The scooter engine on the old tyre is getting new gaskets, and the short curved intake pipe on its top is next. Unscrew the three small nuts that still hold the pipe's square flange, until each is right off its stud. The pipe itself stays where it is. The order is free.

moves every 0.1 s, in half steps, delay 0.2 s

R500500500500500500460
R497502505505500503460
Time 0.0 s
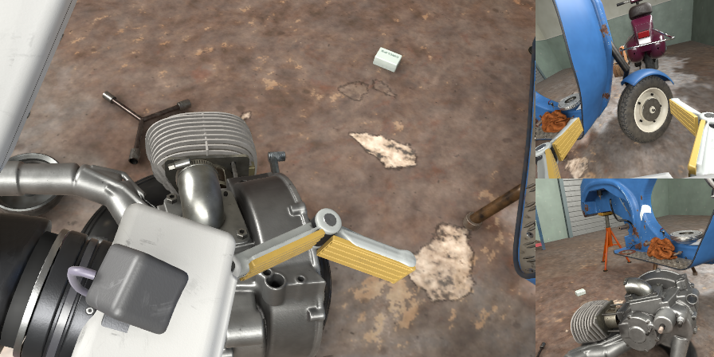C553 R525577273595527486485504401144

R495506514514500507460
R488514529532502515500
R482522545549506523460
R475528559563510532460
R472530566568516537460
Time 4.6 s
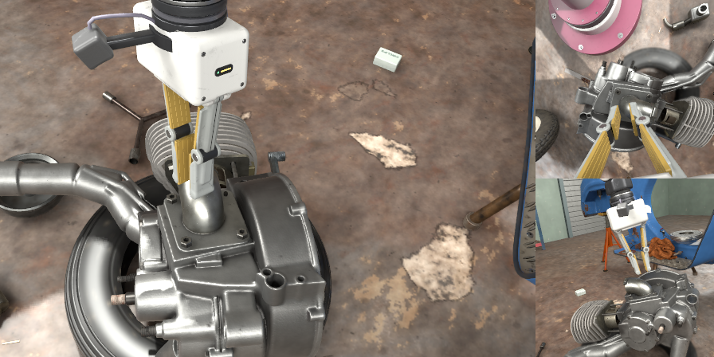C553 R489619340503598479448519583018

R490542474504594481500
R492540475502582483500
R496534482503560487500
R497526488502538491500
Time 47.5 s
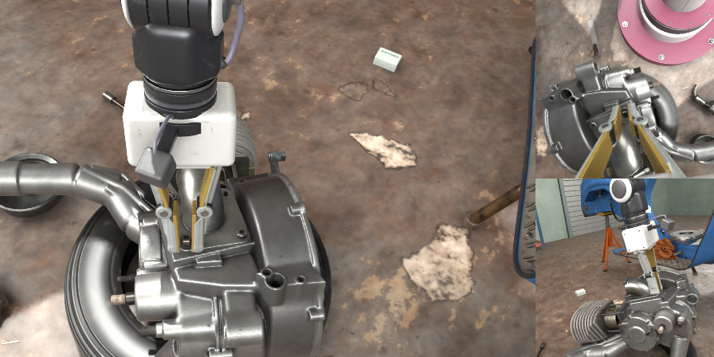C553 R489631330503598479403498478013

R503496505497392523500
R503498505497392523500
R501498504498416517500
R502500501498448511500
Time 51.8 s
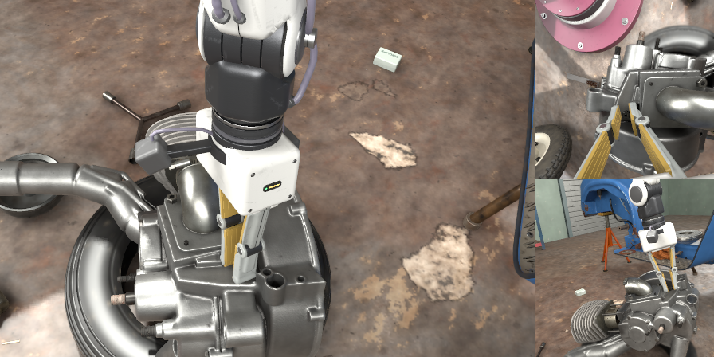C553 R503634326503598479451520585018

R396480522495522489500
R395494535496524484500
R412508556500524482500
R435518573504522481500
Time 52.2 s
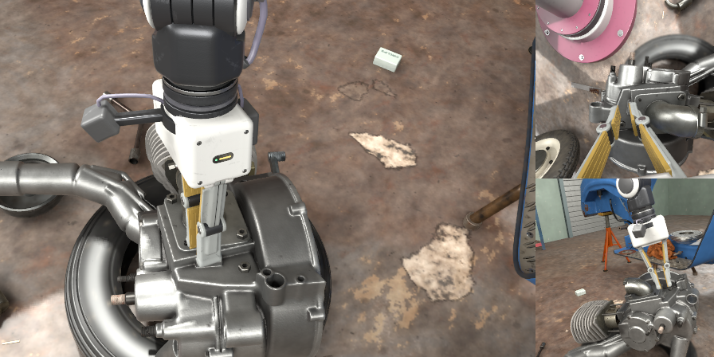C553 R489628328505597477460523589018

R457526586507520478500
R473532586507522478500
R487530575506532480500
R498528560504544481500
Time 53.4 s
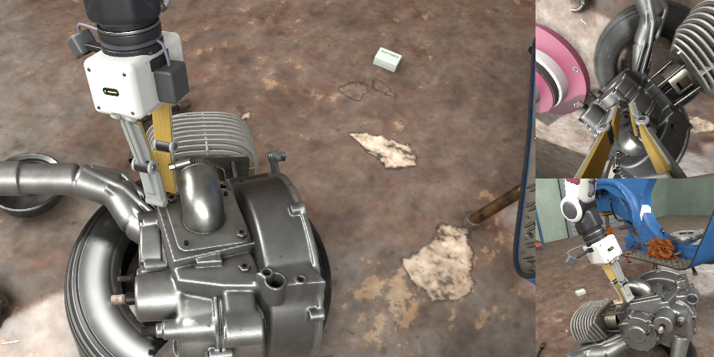C553 R480637351514594469550520584018

hold
hold
hold
R500500498500496500489
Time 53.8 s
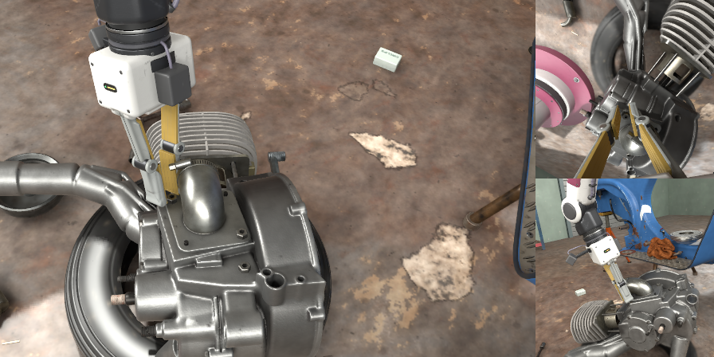C553 R480638351513594468559519578018

R500500498500488502500
R499500494498456509500
R498500492496418517500
R497498488493384524500
R499498486494366528500
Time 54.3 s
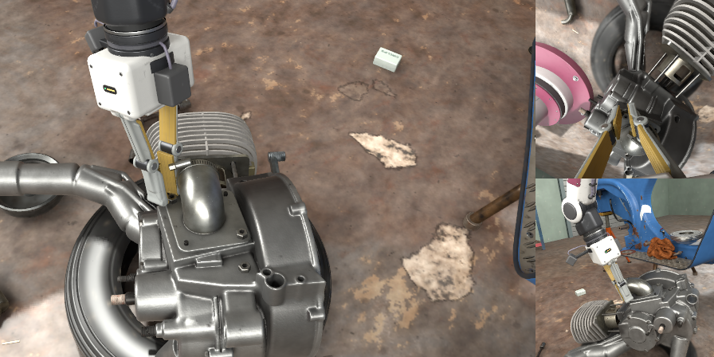C553 R480638351515594469549520585013

R501498487494368528500
R502498489493382524510
R503498493493422516505
R501500498497468505500
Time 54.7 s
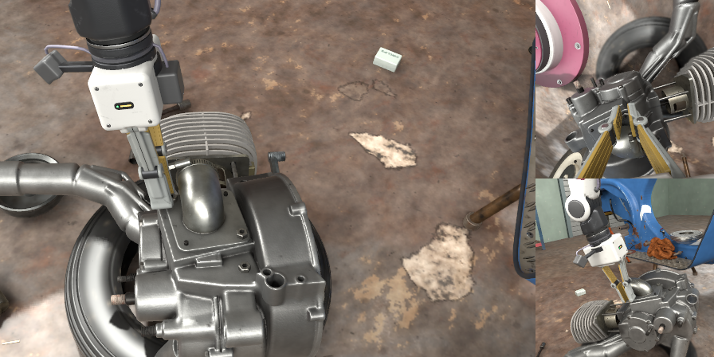C553 R479637349519596479480524595013

R500502502501528494500
R499502506504576483500
R498502511509612475500
R499502513510628471500
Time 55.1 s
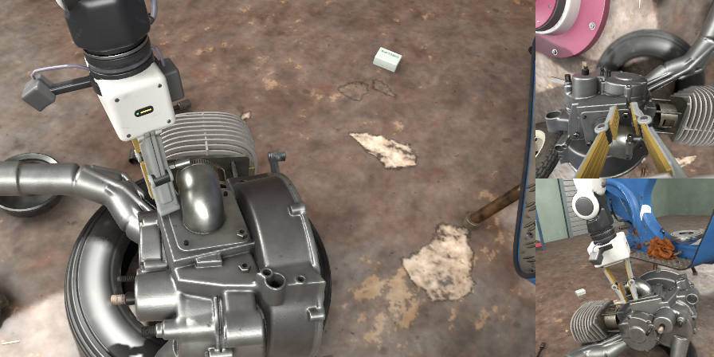C553 R480637348519596482460525588018

R501502512511628469500
R502502510508616471489
R502502508506578480500
R501500504502536491500
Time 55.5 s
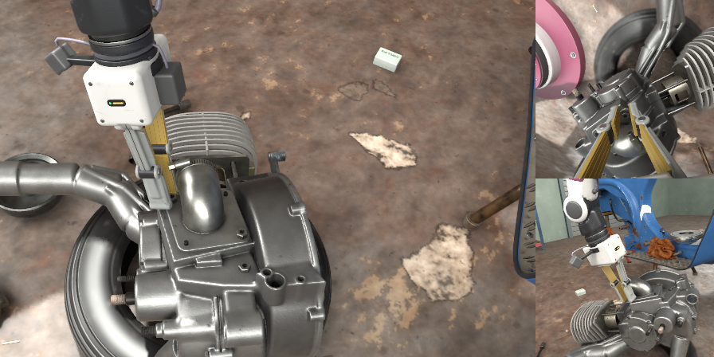C553 R480637350519594473534520592015

R498500499501476504500
R496498493499426515500
R495498489497386523500
R497498486496368528500
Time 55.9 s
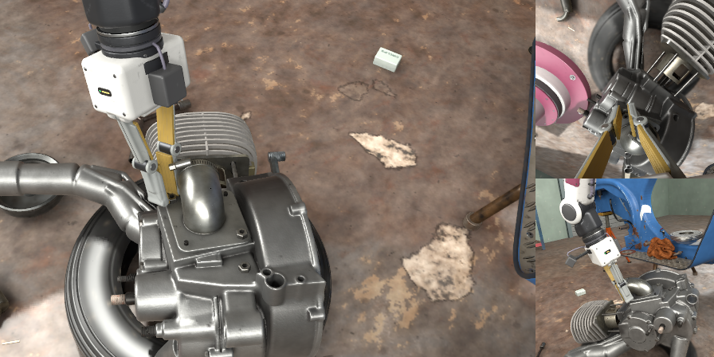C553 R480638351518594471550517585013

R499496488496368528500
R501496487496380526510
R500496492496418517505
R499498496497464507500
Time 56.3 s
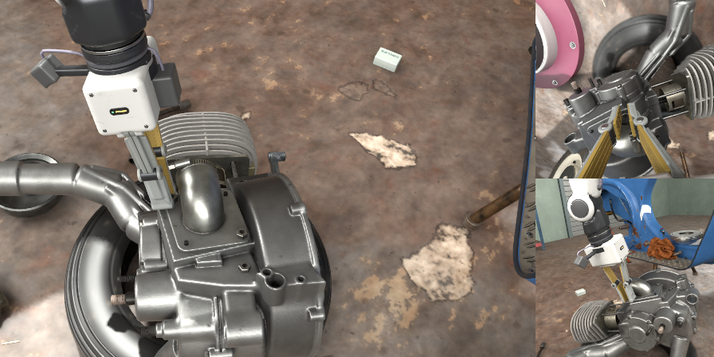C553 R479637349521596482490520597013

R499500502501526494500
R497502507503574485500
R498504511503614477500
R499504513504632472500
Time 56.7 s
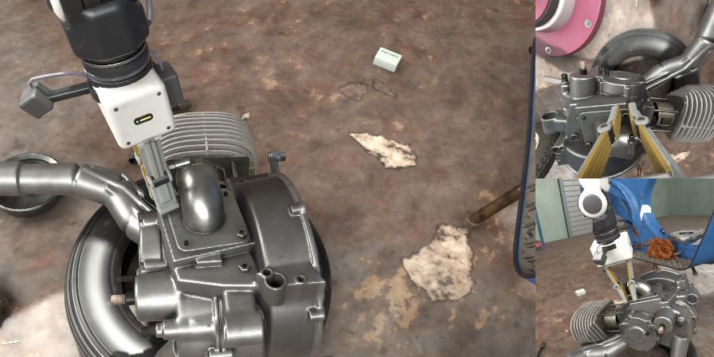C553 R480637348520597487463520591023

R499502515504632472500
R501502512504620474489
R502502508502580483500
R501500504503536493500
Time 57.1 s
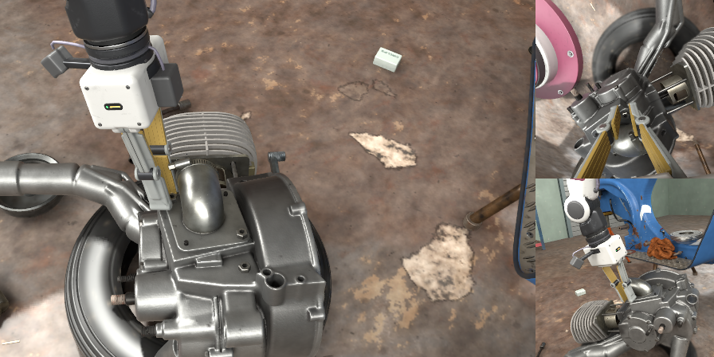C553 R480637350520594474534518592014

R498500499501476506500
R496498493500426516500
R495498489497386523500
R497498486494366528500
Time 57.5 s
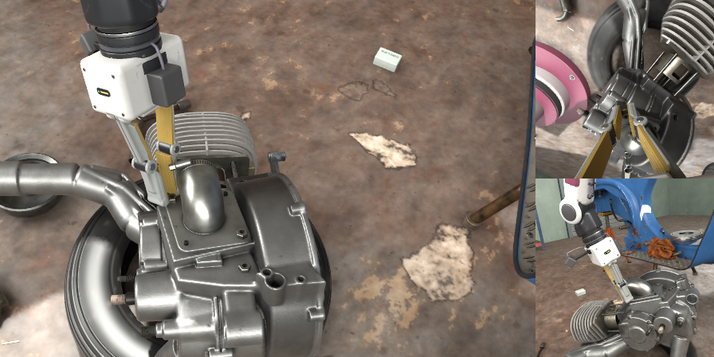C553 R480638351519594471551516585013

R499496488494368528500
R501496487496380526510
R502496491496418517505
R501498496498462509500
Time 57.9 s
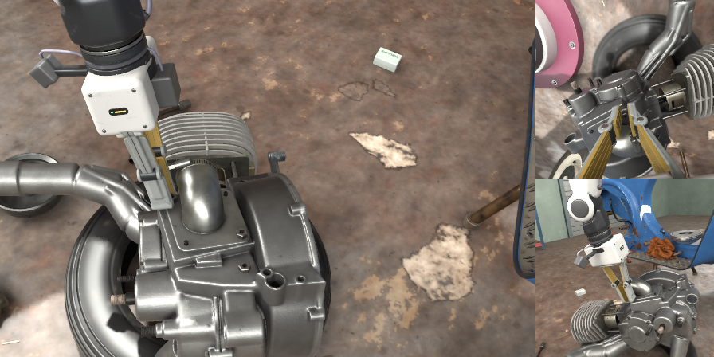C553 R479637349521596484481520596013

R499500502499524496500
R497502507501574485500
R498504511503614477500
R499504513504632472500
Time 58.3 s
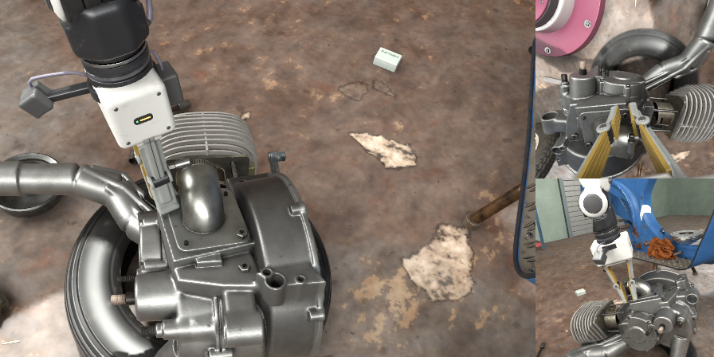C553 R480637348520597487463520591018

R501502512504632472500
R501502512502620475500
R502502508502584483500
R501502504
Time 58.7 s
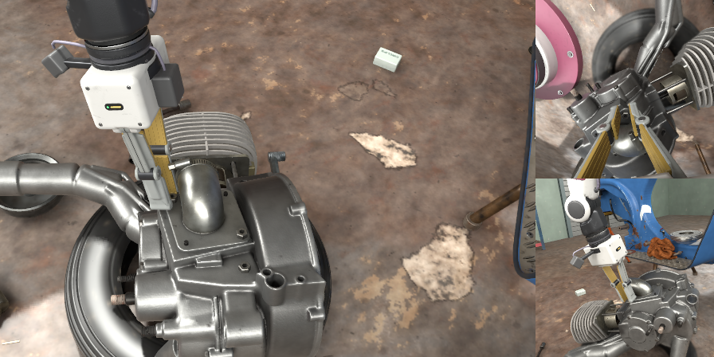C553 R480637350520595474534518592018

R500500500501516496500
hold
hold
hold
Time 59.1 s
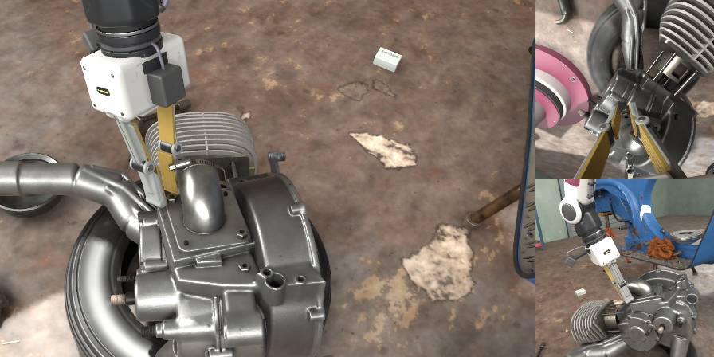C553 R480638351517594469560515579018

R500500500500496500489
R500500500499486502500
R499500496498454509500
R498498492498418517500
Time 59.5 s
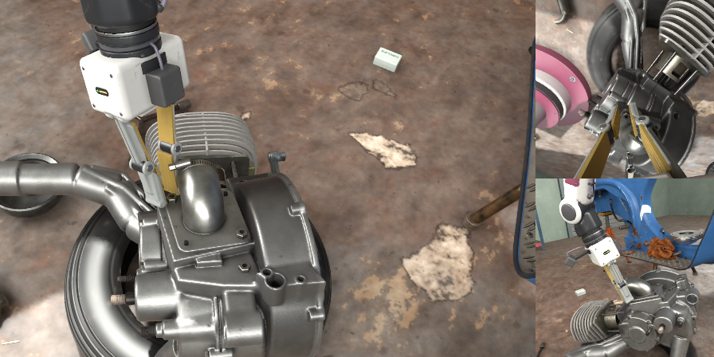C553 R480638351518594470558515580018

R497498488498386525500
R499496486496368528500
R501496487494370528500
R502496489495382524510
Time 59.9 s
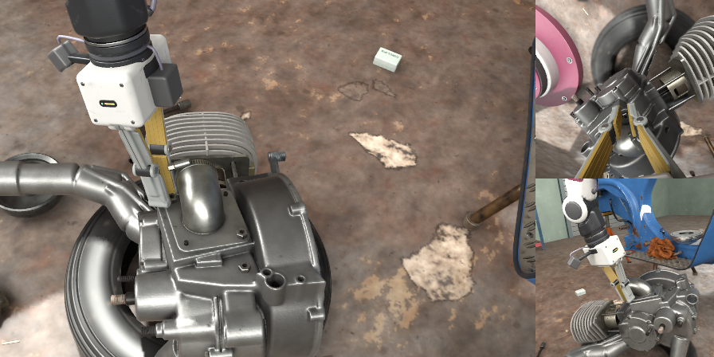C553 R479637350521595477517519597013

R503498493496422517505
R501498498497468507500
R500500502501530494500
R497502507502578483500
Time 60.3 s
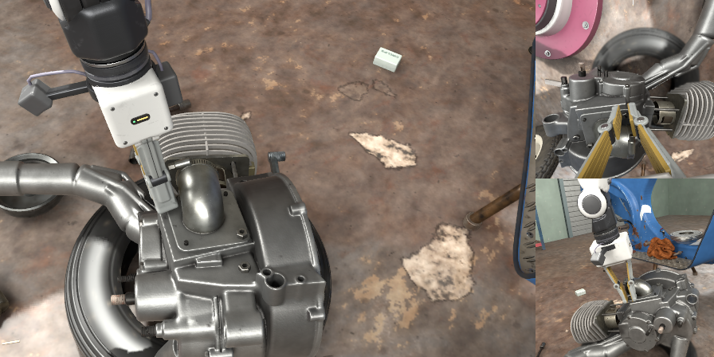C553 R480637348519597488456519588023

R498504511502616475500
R499504513504632472500
R501502512504632472500
R500502510505616476489
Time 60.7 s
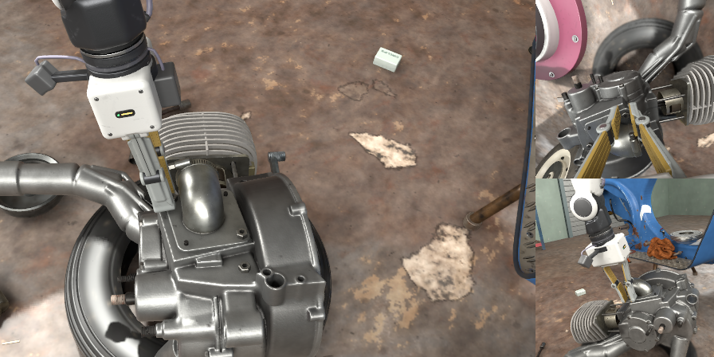C553 R480637349521595478508520598018

R502502508503576485500
R501500504501530494500
R498500499499470506500
R496498493498422517500
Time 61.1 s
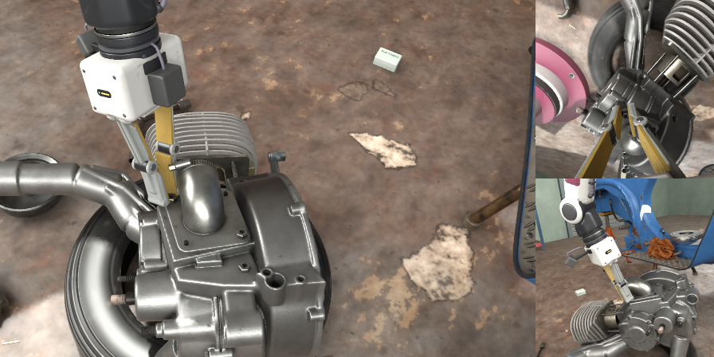C553 R480638351518594469557516581013

R495498489498384525500
R497496486496366528500
R499496486496368528500
R501496487498382525510
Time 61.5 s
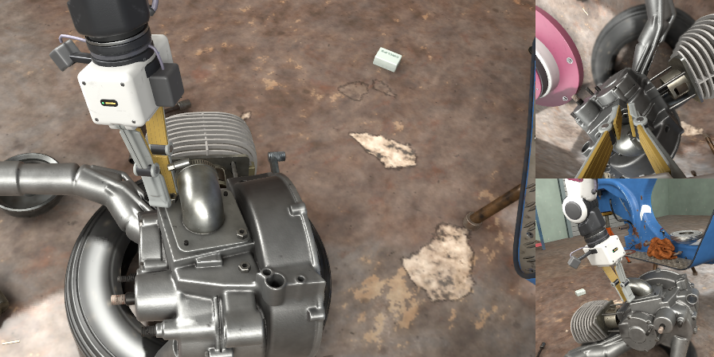C553 R480637349521595478508520598013

R500498492496422517505
R499498496497468507500
R499500502499530494500
R497502507500578484500
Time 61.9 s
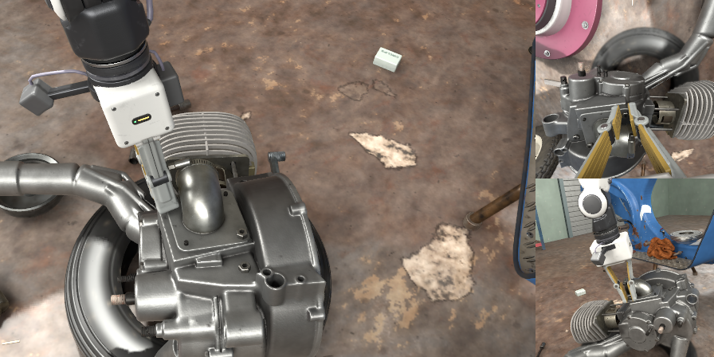C553 R480637348519597488456519588018

R498504511503616477500
R499504513504632472500
R501502514504630472500
R501502512502616475489
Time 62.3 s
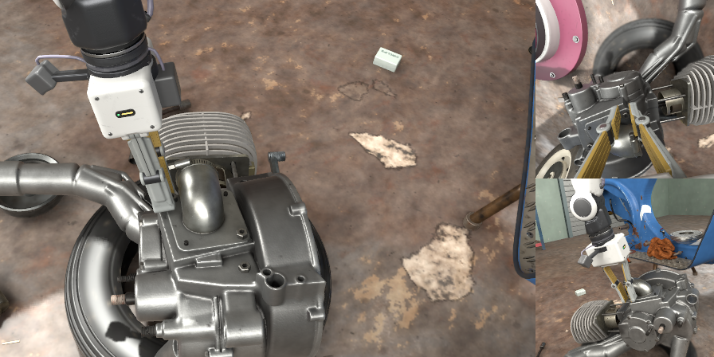C553 R480637349521596480498521598018

R501502506502576483500
R500500502503530493500
R499500496499470506500
R498498492498422517500
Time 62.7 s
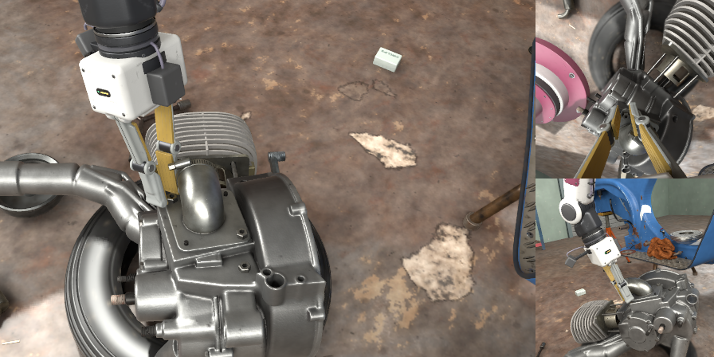C553 R480638351518594470557515581014

R497498488495386524500
R499496486496368528500
R501496485496368528500
R501496487496382526510
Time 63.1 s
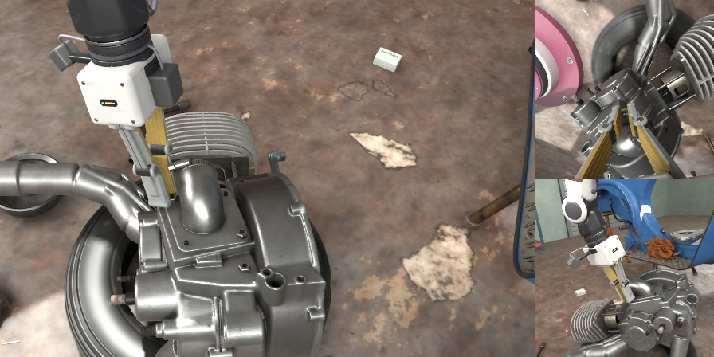C553 R479637349521595479508520598012

R503498493496422517506
R501498498497468507500
R499500504501528494500
R498502509502576483500
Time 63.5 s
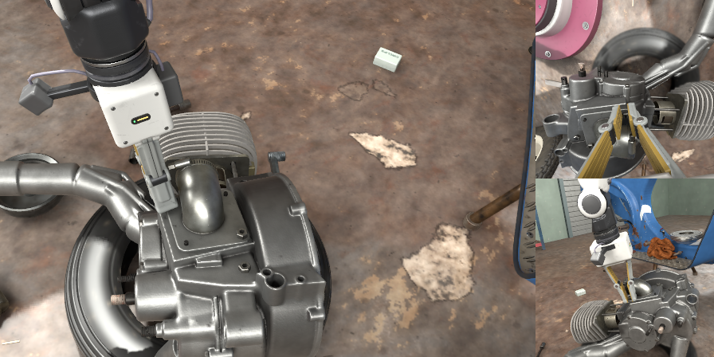C553 R480637348519597488457519588013

R498504511502614475500
R499504513504632472500
R501502512504632472500
R500502510505618476500
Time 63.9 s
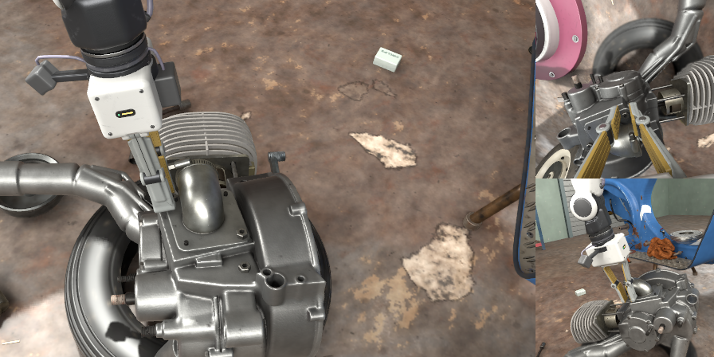C553 R480637349521595478508520598019

R501500506502580483500
R501500504
hold
hold
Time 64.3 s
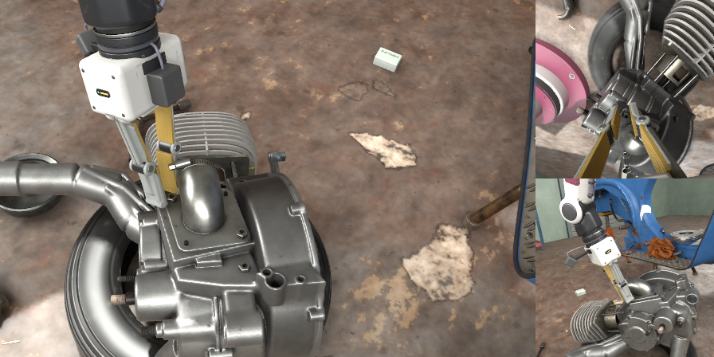C553 R480637351518594469558515580019

R500500500500500500500
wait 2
R500500500500496500488
R500500500500488502500
R499500496500456508500
R498500492498420517500
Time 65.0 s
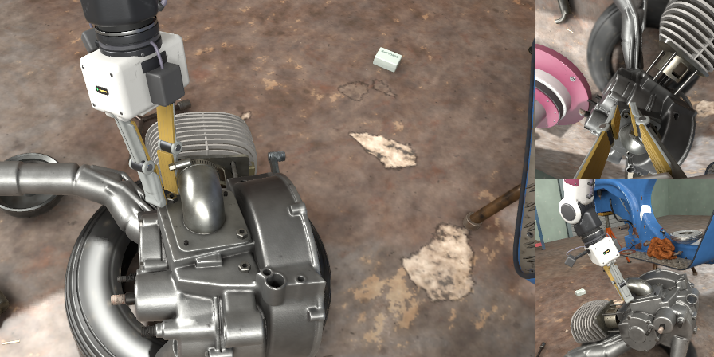C553 R480637351518594469558515580019

R497498488496384526500
R499498486494368528500
R501498485494368528500
R503498487495384524510
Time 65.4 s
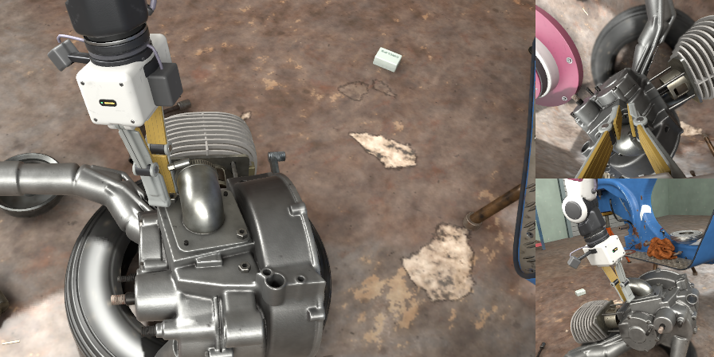C553 R479637350521595477517519597012

R502498491496422517506
R501500498497470507500
R499502504499530494500
R498502509500578484500
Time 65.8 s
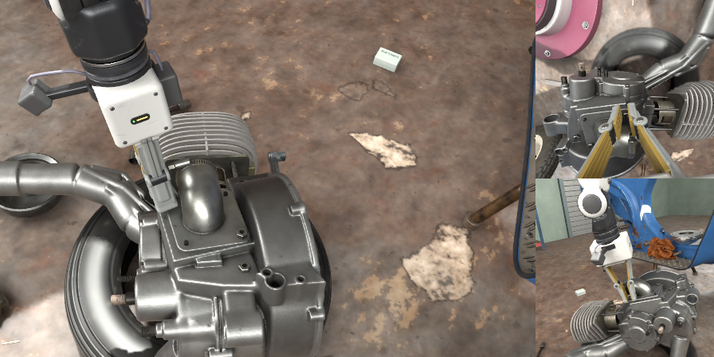C553 R480637348519597488456519588020

R498502511503614477500
R501502512504632472500
R501502512504630472500
R500502510502616475488
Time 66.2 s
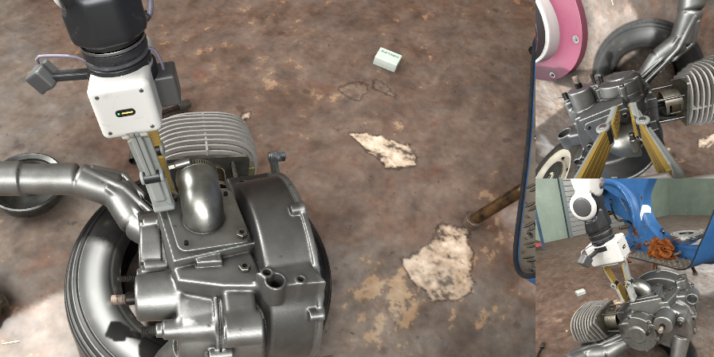C553 R480637349521595479508520598019

R501502506502576483500
R501500504503532493500
R497500497501470506500
R496498493498422517500
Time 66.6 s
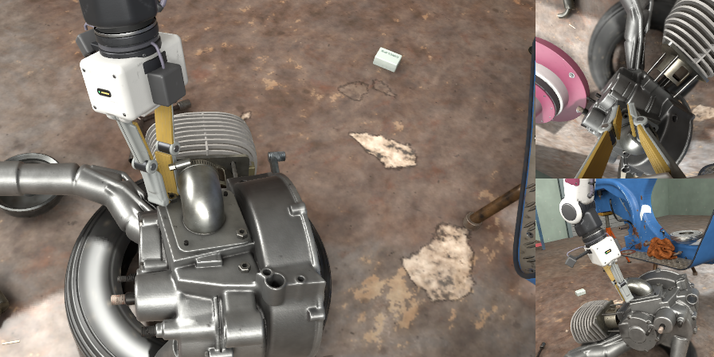C553 R480637351518593469557515581013

R495498489496384526500
R497498486494366528500
R499498486496368528500
R501498487498382525510
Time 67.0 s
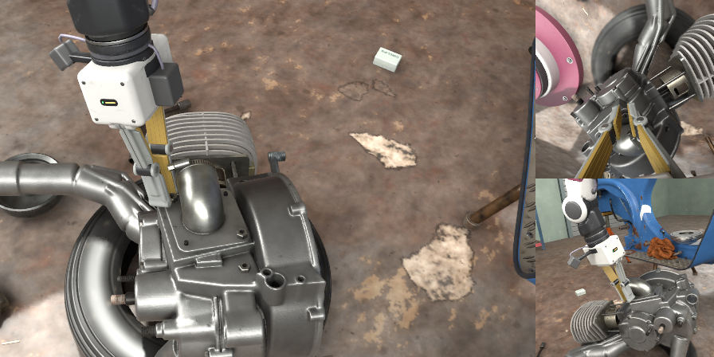C553 R480637349521595478508521598013

R500498492496422517505
R499500496496468507500
R499502502499528494500
R498502509498578484500
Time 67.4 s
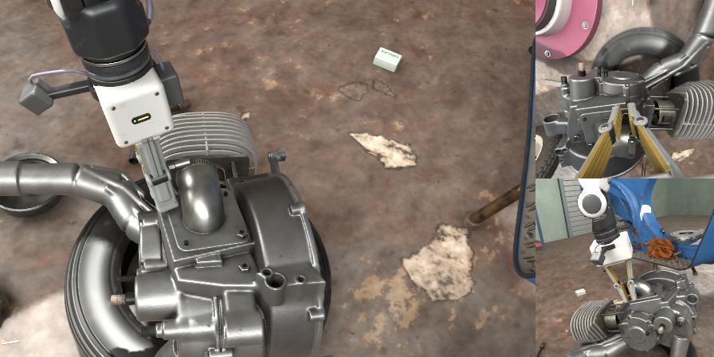C553 R480637348519597488456519588020

R499502513499616478500
R499502515498634476500
R501502512501632477500
R502502510501616479489
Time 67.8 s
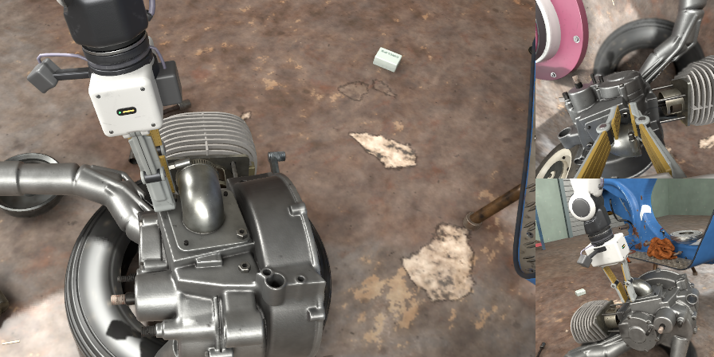C553 R480637350520595477508522597018

R501500506501576487500
R501500504501530496500
R498500499499470506500
R496498493498422517500
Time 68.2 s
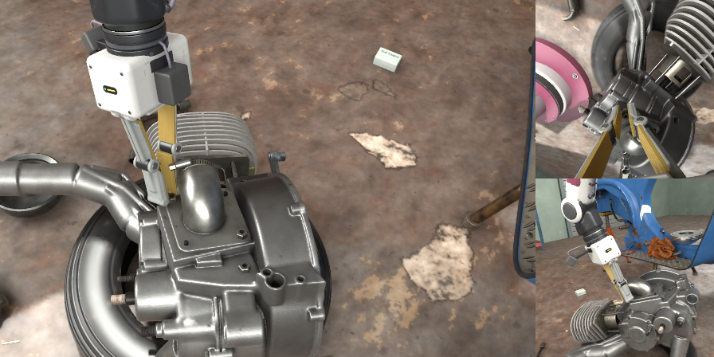C553 R480637351514594468557519580013

R495498489496384526500
R497498488493366530500
R499498488492366529500
R502498489491382525510
